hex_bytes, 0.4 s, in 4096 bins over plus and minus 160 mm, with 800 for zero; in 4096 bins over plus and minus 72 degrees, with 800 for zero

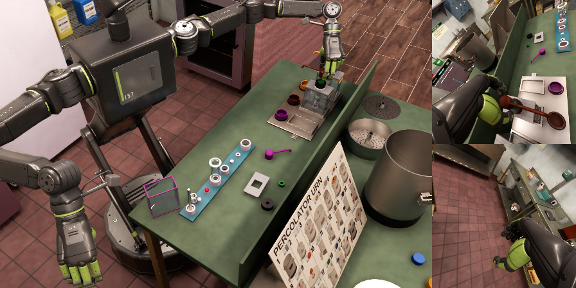R -279 801 386, 0 100 -1, 30 -1 -95, 50, tips 15 14 124, 21 79 125, 4 80 125, -12 80 122, -27 82 109. L 408 863 1194, -4 100 0, -10 0 99, 43, tips 14 -18 124, 24 -76 125, 6 -75 125, -10 -40 62, -22 -40 56. Base. Camera 1066, -1 73 69, 100 1 0

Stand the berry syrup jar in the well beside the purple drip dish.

80080080080080080079180080080080080080080080080080080080080080080081C7F47558008008008F68008008007F48048018008008008018048277FE80081B800800800
